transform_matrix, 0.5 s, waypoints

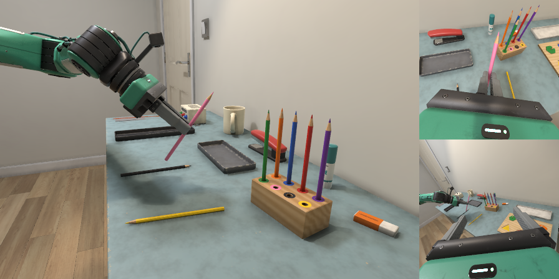R 507 -474 1104, 73 65 -22, 65 -76 -7, 110. L 684 0 920, 70 -25 -67, -38 -92 -5, 7. Camera 552 -484 1050, 34 89 -30, 93 -36 0
right matrix: 0.210 0.652 0.729 0.507 0.090 -0.755 0.649 -0.474 0.973 -0.071 -0.218 1.104; gripper: 0.110
left matrix: 0.602 -0.381 0.702 0.684 -0.292 -0.923 -0.250 0.000 0.743 -0.054 -0.667 0.920; gripper: 0.007

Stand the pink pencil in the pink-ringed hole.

right matrix: 0.210 0.652 0.729 0.507 0.091 -0.755 0.649 -0.474 0.973 -0.070 -0.218 1.104
left matrix: 0.159 -0.361 0.919 0.762 -0.066 -0.933 -0.355 -0.120 0.985 -0.004 -0.172 0.933; gripper: 0.000
